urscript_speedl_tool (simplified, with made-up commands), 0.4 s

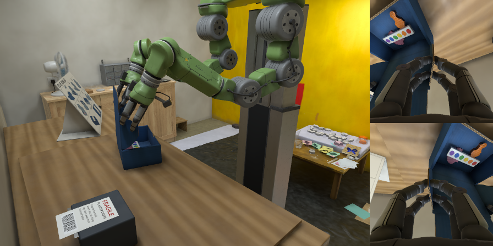R -263 262 935, -38 87 -33, 68 2 -73, 0, tips 18 -9 146, 18 4 144, -18 7 146, -18 -6 146. L -187 261 724, -50 87 1, -7 -3 -100, 0, tips 18 8 147, 18 -5 146, -18 -9 146, -18 5 146. Base. Camera 442, -1 34 94, 100 2 0

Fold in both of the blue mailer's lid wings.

right: speedl(in_tool([0.045, 0.044, 0.005, 0.49, -0.49, 0.80]), a=5)
right: rq_move(255)
right: set_thumb([0.000, 0.000, 0.000])
right: set_index([0.000, 0.000, 0.000])
right: set_middle([0.000, 0.000, 0.000])
right: set_ring([0.000, 0.000, 0.000])
left: speedl(in_tool([0.046, -0.046, 0.007, -0.49, -0.48, -0.80]), a=5)
left: rq_move(255)
left: set_thumb([0.000, 0.000, 0.000])
left: set_index([0.000, 0.000, 0.000])
left: set_middle([0.000, 0.000, 0.000])
left: set_ring([0.000, 0.000, 0.000])
set_base([0.000, 0.000, 0.000])
